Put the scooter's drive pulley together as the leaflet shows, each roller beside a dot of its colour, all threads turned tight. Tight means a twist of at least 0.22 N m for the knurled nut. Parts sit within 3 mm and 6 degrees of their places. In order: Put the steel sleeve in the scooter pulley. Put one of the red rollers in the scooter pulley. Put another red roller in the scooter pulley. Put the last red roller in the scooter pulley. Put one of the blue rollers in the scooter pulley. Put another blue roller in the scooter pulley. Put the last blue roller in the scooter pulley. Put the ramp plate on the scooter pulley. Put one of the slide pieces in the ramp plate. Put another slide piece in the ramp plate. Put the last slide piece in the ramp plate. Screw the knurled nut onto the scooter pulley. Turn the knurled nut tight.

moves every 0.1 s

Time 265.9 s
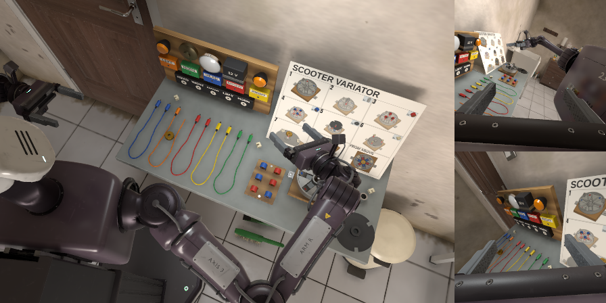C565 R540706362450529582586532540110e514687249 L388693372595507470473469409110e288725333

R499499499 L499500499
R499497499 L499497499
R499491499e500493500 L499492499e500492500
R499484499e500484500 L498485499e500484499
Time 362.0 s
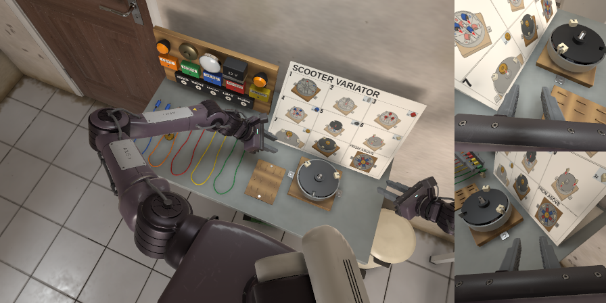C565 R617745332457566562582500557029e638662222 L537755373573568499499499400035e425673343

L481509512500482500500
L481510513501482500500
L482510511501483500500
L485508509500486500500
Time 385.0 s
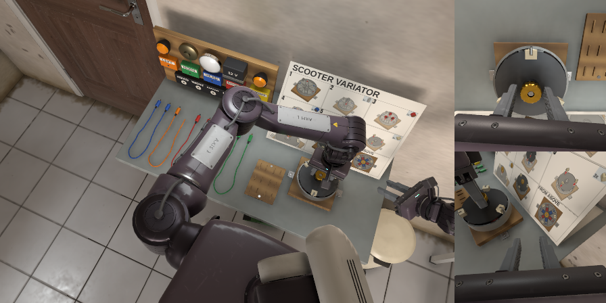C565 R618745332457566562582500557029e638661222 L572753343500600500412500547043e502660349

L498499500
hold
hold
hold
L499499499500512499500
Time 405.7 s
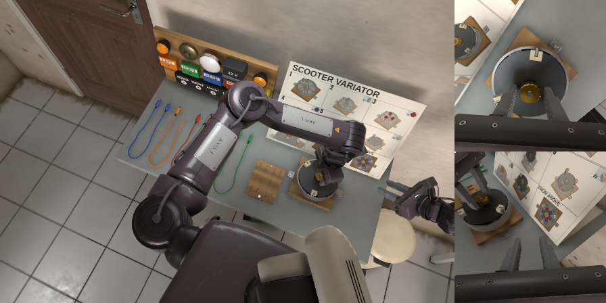C565 R618745332457566562582500557029e638661222 L572754344500600500527500404043e504653348

L499500499500447500500
L498499500500448500500e501507500
L498499500500448500500e503500499
L499499499501447500500e502499499
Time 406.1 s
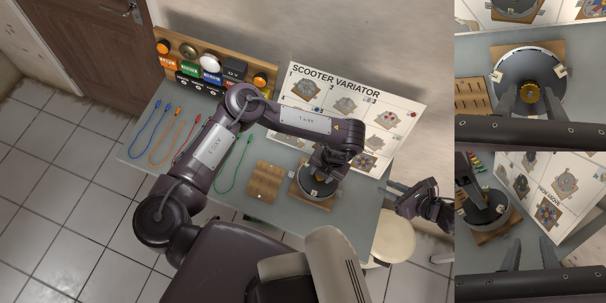C565 R618745332457566562582500557029e638662222 L572754344500600500588500453043e503656349

Re500500503 L499499499501447500500e502501498
L498499499500451500500e503503499
L498499500500470500500
L498501500500490500500
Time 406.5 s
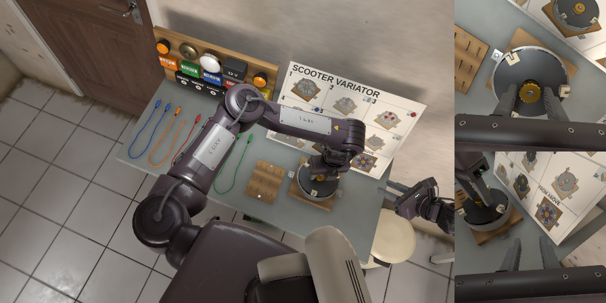C565 R617745332457566562582500557029e638661222 L572754344499600500600501508043e503657349

hold
L499499499500500499460
L499499499500500499460
L498499499500500500460
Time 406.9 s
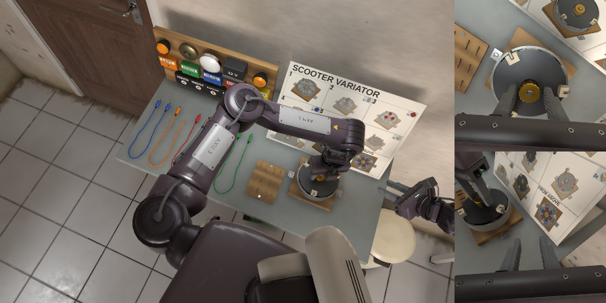C565 R618745332457566562582500557029e638661222 L572754344500600500600500509043e503657349

hold
hold
L499499500500501500466
L499499500500504500500
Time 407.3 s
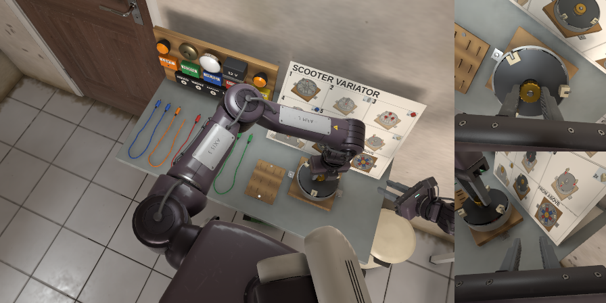C565 R618745332457566562582500557029e638661222 L572754343500600500600500508033e503657349

L499499500500520500500
L499499500500539500500
L499499500500547500500e507487495
L499499500500548500500
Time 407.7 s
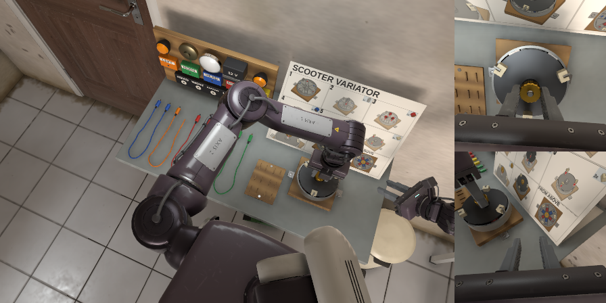C565 R617745332457566562582500557029e638661222 L572754343500600500588500452033e504653348

L500499500500549500500
L500499499500548500500
L500499499500548499500e507484494
L500499499500549499500
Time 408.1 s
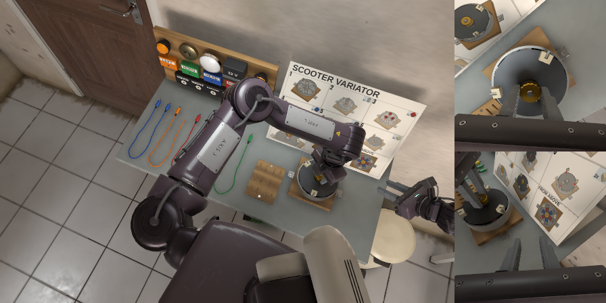C565 R617745332457566562582500557029e638661222 L572754344499600500533500405033e507647346

L500499499500549499500
L500499499500549499500
L500499499500548500500e507493494
L500499499500548500500e503500498
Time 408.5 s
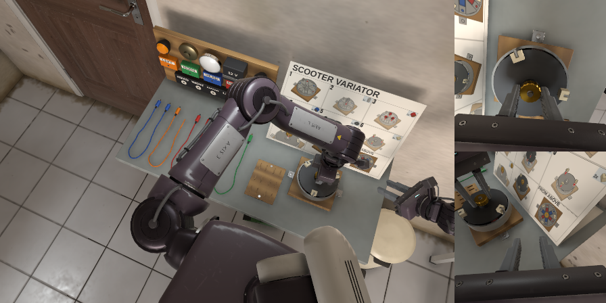C565 R618745332457566562582500557029e638661222 L572754344499600500469500405033e509641344

L500499499500549499500e502501499
L500499499500549499500e502501499
L500499499500548500500e501504500
L499499499500545500500
